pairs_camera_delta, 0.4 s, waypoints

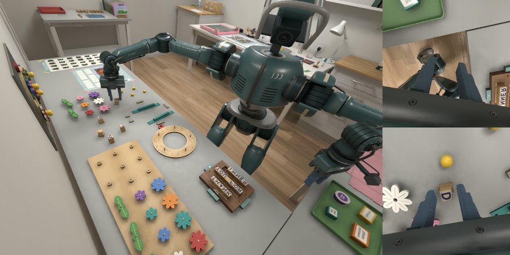R -407 -159 945, -12 74 66, 96 -8 27, 34. L 411 180 588, -12 75 65, -96 8 -27, 34. Base. Camera 598, 13 -74 -66

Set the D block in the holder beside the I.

R: position x=-1 y=+6 z=+5 rotation rx=-0.1 ry=-0.3 rz=-0.2 | L: position x=+0 y=+0 z=+0 | base forward=+0 left=+0 turn_left=+0.0
